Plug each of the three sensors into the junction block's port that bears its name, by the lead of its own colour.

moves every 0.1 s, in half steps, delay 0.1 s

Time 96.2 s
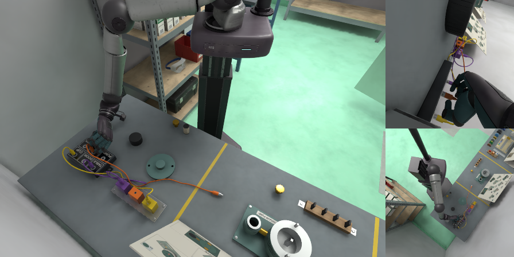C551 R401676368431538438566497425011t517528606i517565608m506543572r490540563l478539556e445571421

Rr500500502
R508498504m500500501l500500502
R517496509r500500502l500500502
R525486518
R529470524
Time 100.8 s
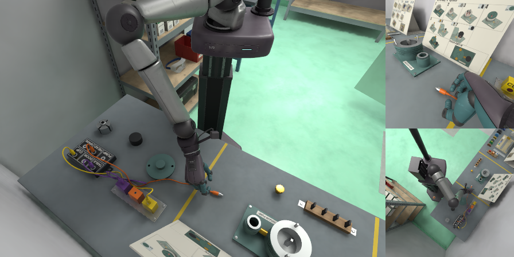C551 R518682331549587490480500402010t517529606i517565608m506543574r490541566l479539559e458563389

R528522472
R524532475
R515534485
R508530493500500500500
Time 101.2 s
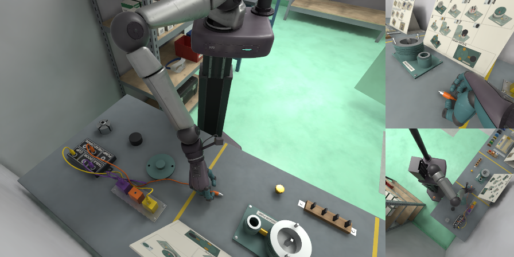C551 R522686326549587490480500402010t517529606i517565608m506543574r490541566l479539559e461566385

R504522498
hold
R500506500
hold
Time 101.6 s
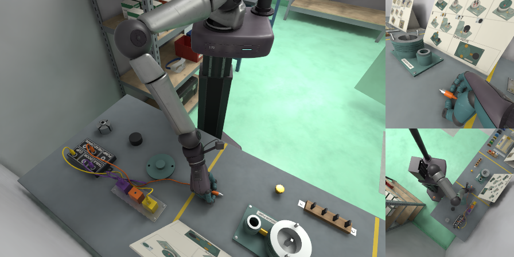C551 R522689325549587490481500402010t517529606i517565608m506543574r490541566l479539559e463571384

Rt500504500i500495500
hold
Rt500504500
Ri501495500
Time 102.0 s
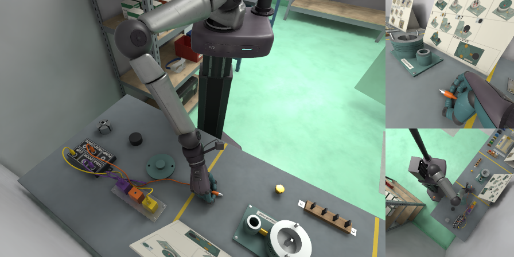C551 R522689325549587490480500402005t518532606i518561608m506543574r490541566l479539559e463571384

Rt500502500
Rt500501500i500500501
Rt500507496i501492496m500500499r500500498
Rt501517491i503484490m500500497r500500497l500500498
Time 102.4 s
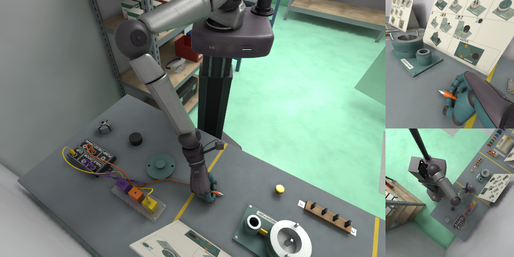C551 R522689325549587490480500402003t518533606i519559608m506543574r490541566l479539559e463571384

Rt503523486i505478485l501500497
Rm500500497r500500497
Rm500500497r500500497l501501498
Rm500500497r500500497l500500498
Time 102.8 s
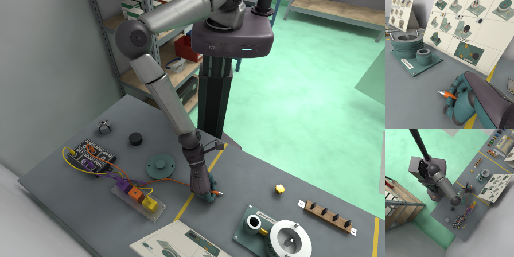C551 R522689325549587490480500402000t517535605i518558607m506543571r490541562l479540556e463571384

Rm500500497r500500497l500500498
hold
Rm500500497r500501497l500501498
R500488504
R500464504m500500497l500501498
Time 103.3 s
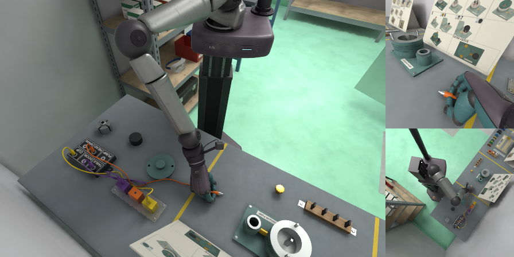C551 R522689325549587490480500402000t517536605i518558608m507543566r490541558l479540553e463571384

R498428506500498502500t503520487i505480486r499501498l500501498
R496396508501494508500t502516490i503483489m500501497
R491368513503486518500t502511493i503487492r500501498l500501498
R489350517504478528500t502513493i503486492r500501499
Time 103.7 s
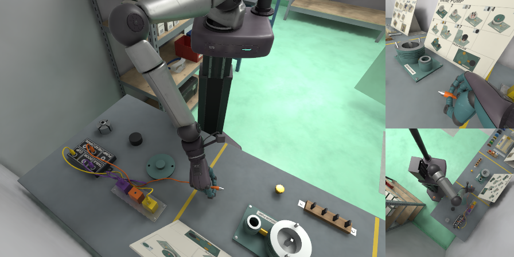C551 R521678326547588491482500402000t517536606i519558608m507544563r490542556l478542551e462561383

R487338521504472538500t502515491i503484490m500501499
R486334525503466546500t503518489i504482488m500501500
R484340525501464550500t503520487i504480486l500500501
R481350523499462552500t503522486i505479484
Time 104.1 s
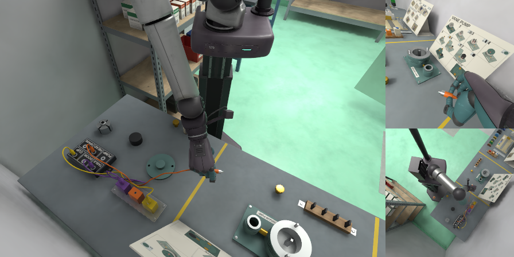C551 R518652330528596499498499400001t517536605i518558608m507545562r490543555l478542550e473527380

R473370518497462552500
R463390512493460552500
R448416503491460552500
R432440494487462551500t504520487i505480486
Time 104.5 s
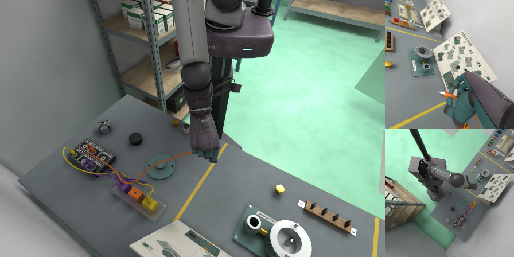C551 R512631332498600499520499402001t517536606i518558608m507545562r490543556l478542551e493498387

R415466485485462551500t503516490i504483489m500500499r500501499l500500499
R403484476481462551500t503512494i503487493
R392498469477462549500t502509495i502490494
R384506469475462547500l501500500
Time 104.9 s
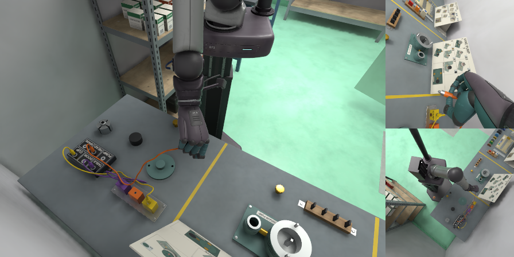C551 R497625328471595486542499409001t518535606i518557608m507545561r490544555l477542550e500492390

R378512468473462544500m500500501
R374516468471462544500r500500501l501500501
R372522468467462542500e427568477
R372530470463462540500e417584479
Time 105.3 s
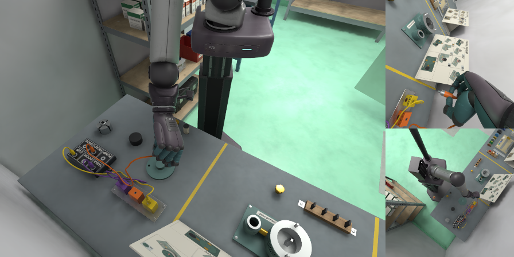C551 R476626322453581464561499421001t518535605i518557608m507545562r490544555l478542550e494498386

R379552478462462538500e405608478
R392584493462462536500t501512494i502488493e399638476
R417614509464466532500t501511495i502489494
R447638521470474524500t502514493i502487492
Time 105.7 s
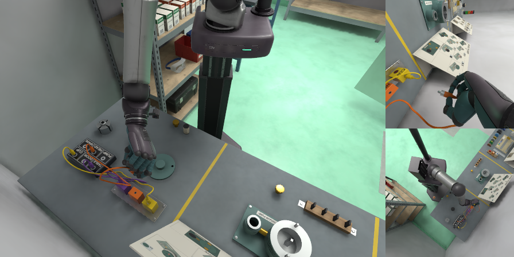C551 R456635317449559438577499436001t517535606i521557608m507545562r490544556l478542551e480514382

R470640524479484515500t502510495i500490494
R487626519490492507500
R495600514
R500574508
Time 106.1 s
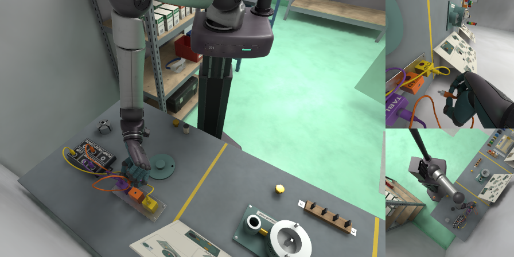C551 R450657319451547427583499444001t518535606i519557608m507545562r490544556l478542551e468541379

R502548506
R500524504
hold
hold
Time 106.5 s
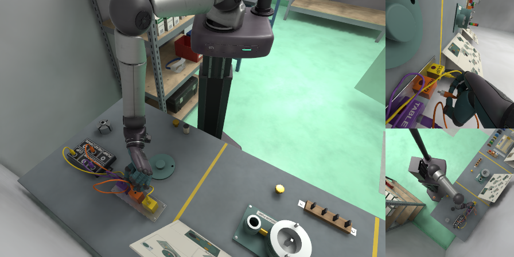C551 R450665320451547426583499444001t518535606i520557608m507545562r490544556l478542551e466552379

hold
R504506500492500500500
R504514500486500499500
R504516502486500499500
R502512502
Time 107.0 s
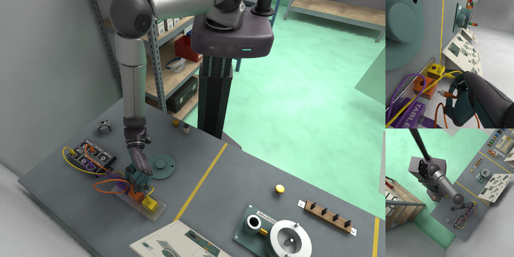C551 R451666320452545425583497444001t518535606i520557608m507545562r490544556l478542551e466554379

R500508502
R500510502
R500510504
R500508504
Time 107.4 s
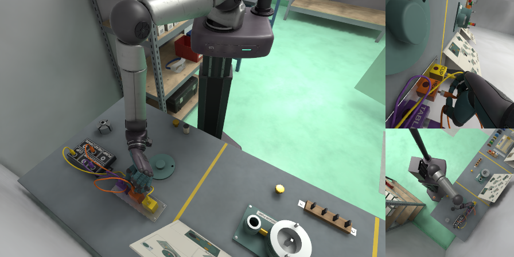C551 R450668320452542423583495445001t518535606i520557608m507545562r490544556l478542551e465558380

R500506504t502513493i502486492
Rt502516492i502484491
R500504502t503518490i503483489
Rt503520488i504481487
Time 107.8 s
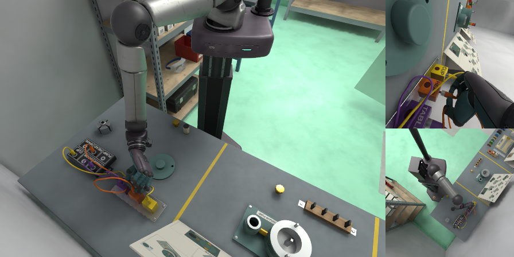C551 R450669320452542423583495445001t517535605i518557608m507545562r490544556l478542551e465559380

Rt504522487i505479485
Rt504523486i505478484
hold
R502506502
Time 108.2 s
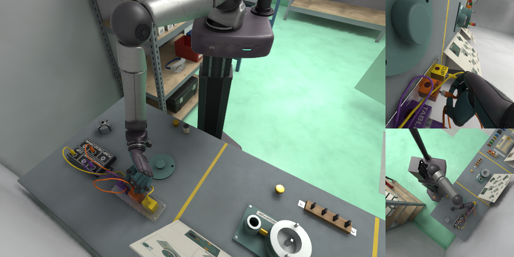C551 R450669320452542423583495445001t517536605i518557608m507545562r490544556l478542551e465559380

R500510504
R500514504
R500516504
R500518504
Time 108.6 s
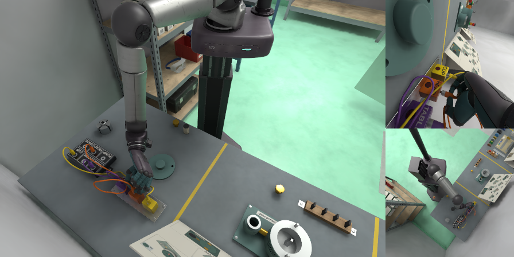C551 R450670320452542423583495445000t516536605i518558608m507545562r490544556l478542551e465560380

R500520506
R498520506
R498520506
R498522506
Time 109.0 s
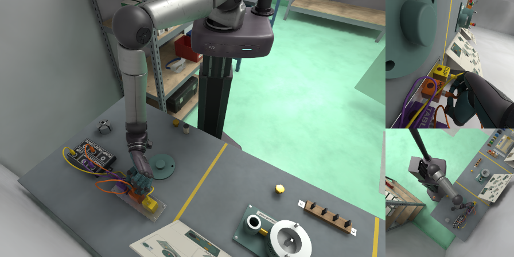C551 R450671320452542423583494445000t515536605i518558608m507545562r490544556l478542551e465562380

R498526506
R500500500500500500500
R500498502
hold
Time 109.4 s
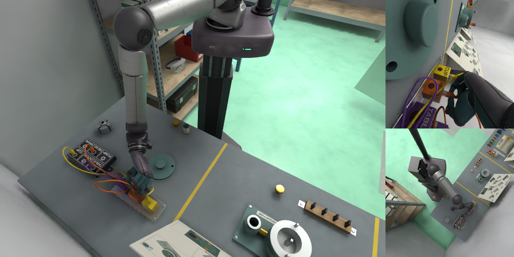C551 R450672320452542423583494445000t514537605i518558608m507545562r490544556l478542551e465562380

hold
hold
hold
R500498504502500500500
R500494504
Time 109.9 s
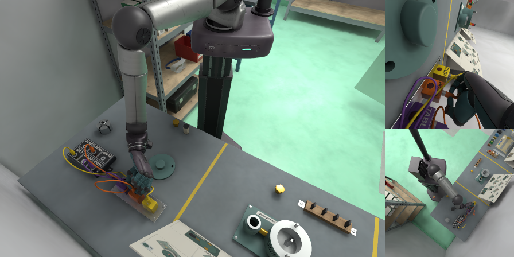C551 R450671320452542423583494445000t515536605i518558608m507545562r490544556l478542551e465562380

hold
hold
hold
R500498504t502512493i502487493
R500500504t499500500i500499500
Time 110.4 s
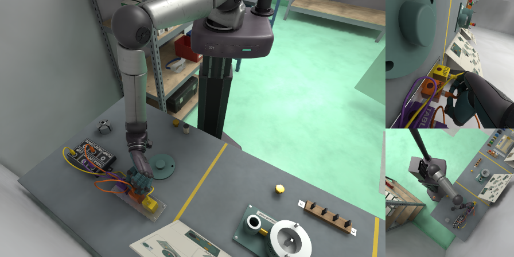C551 R450671320452542423583494445000t516536606i518558608m507545562r490544556l478542551e465561380

R502502506t499498500i498501499
R503504510t498495501i494503498
R505500510t500493501i498506498m500499503r500499502l500499501
R509498515t501494501i498506499m500499506r500498506l501497503
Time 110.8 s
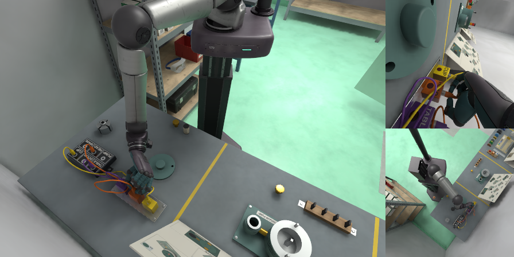C551 R450671320452542423583494445004t515534606i519561609m507545562r490544556l478542551e465561380

R513496521t502497500r500499504l500498504
R516490525i499501500m500500506r500497504l500500505
R518468527i500499500m500500506r500498504l500499504
R518442527502500498500m500499505r500499505l501499504
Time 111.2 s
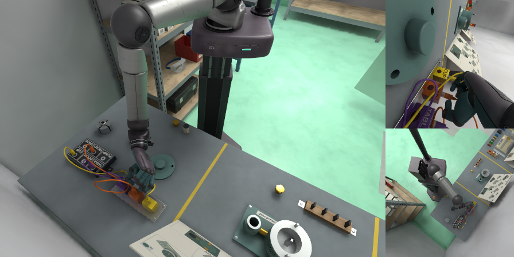C551 R452671323452542423583495445012t517529607i517566608m507544569r490541561l478540555e464560381

R522420533510500495500
R527410542523498487500
R535412550533498482500m500500501l500500501
R537420552537498478500
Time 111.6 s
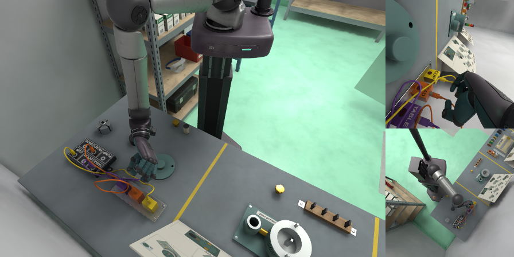C551 R455660329453548426583495444011t517528606i517565608m507543574r490540566l479539559e465547381

R539430557541500479500
R540436559542500477500
R544440567542498477500
R550442573540498476500
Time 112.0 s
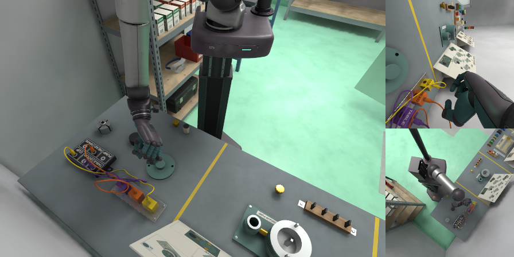C551 R462649338461568439583498444011t517529606i517565608m507543574r490540566l479539559e473525381

R550448573535498482500
R546456569527500486500
R537468554519500489500
R527478542512500493500
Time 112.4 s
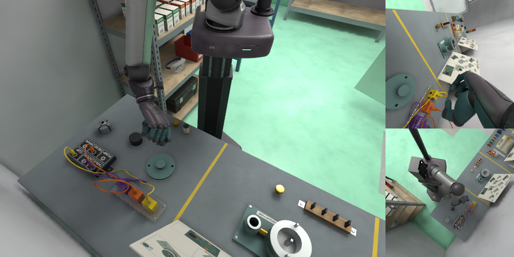C551 R470640350470583454583500445011t517529606i517565608m507543574r490540566l479539559e481510384

hold
hold
R504498504
hold
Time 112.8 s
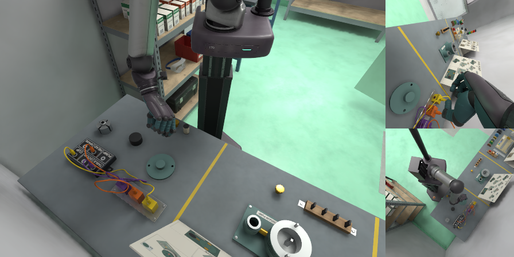C551 R473638355472587459583500444011t517529606i517565608m507543574r490540566l479539559e484506386

hold
hold
hold
hold
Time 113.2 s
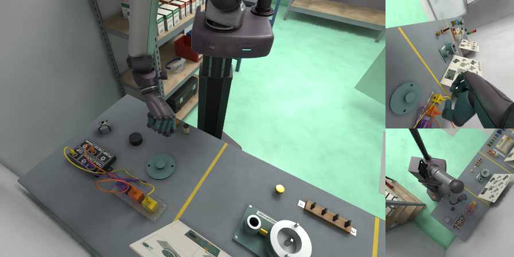C551 R474638356472587459583500445011t517529606i517565608m507543574r490540566l479539559e484506386

hold
hold
hold
hold
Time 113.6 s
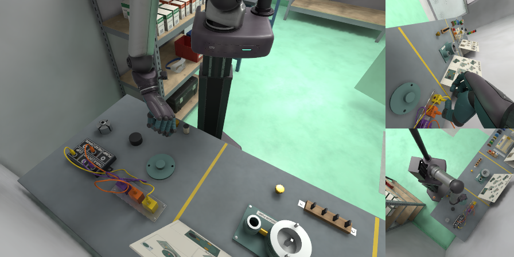C551 R474638356472587459583500445011t517529606i517565608m507543574r490540566l479539559e484506386

done
